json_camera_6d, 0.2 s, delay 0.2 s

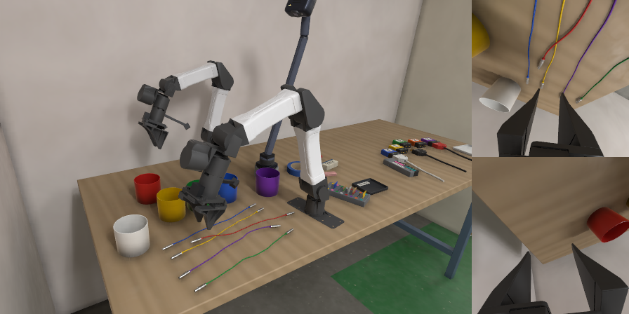R -323 -50 1272, -33 94 1, 46 17 -87, 75. L -84 180 841, -37 92 16, 72 39 -58, 38. Camera 583, 2 -92 -39
{"right": {"position": [-0.323, -0.050, 1.272], "rotation": [0.825, 0.284, 0.489, 0.458, 0.170, -0.872], "gripper": 0.075}, "left": {"position": [-0.084, 0.180, 0.841], "rotation": [0.588, 0.099, 0.803, 0.720, 0.387, -0.576], "gripper": 0.038}}

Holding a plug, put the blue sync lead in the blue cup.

{"right": {"position": [-0.323, -0.050, 1.272], "rotation": [0.825, 0.284, 0.489, 0.458, 0.170, -0.872], "gripper": 0.075}, "left": {"position": [-0.158, 0.193, 0.857], "rotation": [0.623, 0.090, 0.777, 0.726, 0.303, -0.617], "gripper": 0.035}}
